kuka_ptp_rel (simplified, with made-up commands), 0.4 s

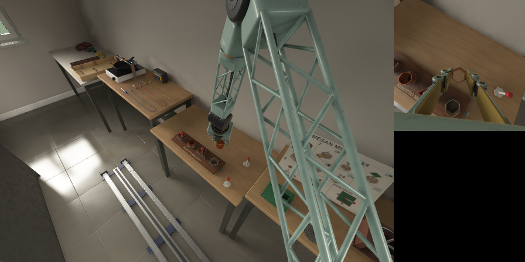R joints -24 50 119 -130 16 -21, 776 255 109, 42 -4 -91, -11 -99 0, 45. Torso joints 159. Base. Head 14 45. Camera 59 230 889, 69 18 -70, 25 -97 0

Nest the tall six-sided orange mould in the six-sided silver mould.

PTP_REL {A1 -4.02, A2 -2.63, A3 10.11, A4 -17.60, A5 5.47, A6 18.10}
GRIP(37.2)
